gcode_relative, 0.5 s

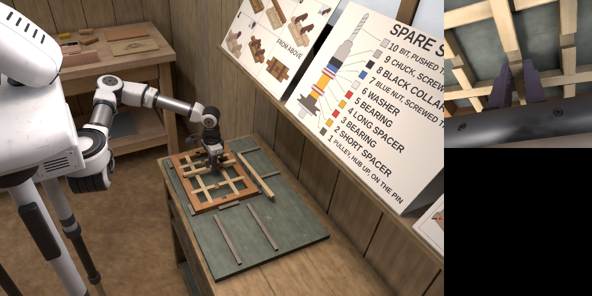R 678 149 844, -1 -7 -100, 4 100 -7, 16. Base. Camera 271 -795 1770, 33 70 -63, 90 -43 0

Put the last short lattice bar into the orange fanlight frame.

G91 G1 X0.3 Y0.4 Z-9.3 A0.0 B0.0 C0.0 S0.0
